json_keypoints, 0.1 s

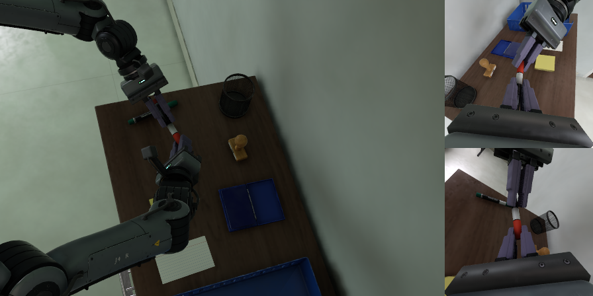R 510 -39 114, 32 79 -52, 68 18 71, 14. L 488 26 129, 36 -72 -60, -93 -25 -26, 13. Camera 354 -448 1106, 22 35 -91, 95 -28 13
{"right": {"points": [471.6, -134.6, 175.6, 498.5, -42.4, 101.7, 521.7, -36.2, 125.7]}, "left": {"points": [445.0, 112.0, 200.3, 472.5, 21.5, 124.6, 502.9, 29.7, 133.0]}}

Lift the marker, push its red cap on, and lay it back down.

{"right": {"points": [468.5, -118.1, 174.1, 498.2, -23.0, 106.5, 511.9, -19.3, 120.6]}, "left": {"points": [444.7, 111.7, 199.2, 478.4, 21.6, 126.7, 497.1, 26.7, 131.8]}}
